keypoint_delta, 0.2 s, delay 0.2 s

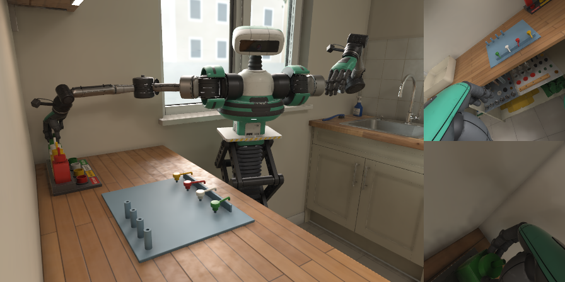R -663 307 1159, -1 100 -1, -81 0 58, 34, tips 15 22 124, 23 70 125, 7 72 126, -9 42 57, -22 40 52. L 491 101 1143, 0 100 0, 75 0 66, 96, tips 15 12 123, 21 -106 124, 4 -106 125, -13 -107 122, -28 -104 102. Base. Camera 438, 0 26 97, 100 0 0

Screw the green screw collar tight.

R499499500521501530481501470t500496500i500506500m500504500r500498503l501500503 L500500500 B500500500
